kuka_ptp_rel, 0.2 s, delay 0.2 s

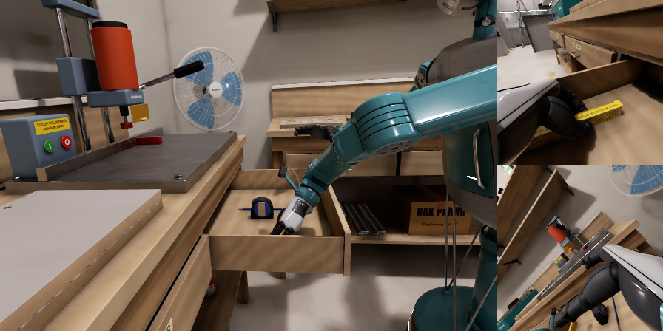R joints 0 65 -10 121 47 18 92, 516 -232 245, 31 95 5, 94 -32 13, 96, tips 15 -12 123, 21 106 124, 4 106 125. L joints 96 2 -121 71 -133 89 6, 655 113 25, 59 -3 -81, -5 -100 0, 12, tips 15 -32 124, 22 -58 125, 4 -59 125. Torso joints 108. Camera 601 775 412, 14 -96 -26, -99 -13 -6

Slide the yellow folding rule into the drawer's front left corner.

L: PTP_REL {A1 0.01, A2 0.10, A3 -0.02, A4 0.21, A5 -0.04, A6 0.06, A7 0.11}
L: GRIP(0.1)
L: SET_thumb({thumb_x -0.8, thumb_y 4.6, thumb_z 3.0})
L: SET_index({index_x 0.3, index_y -2.8, index_z 1.9})
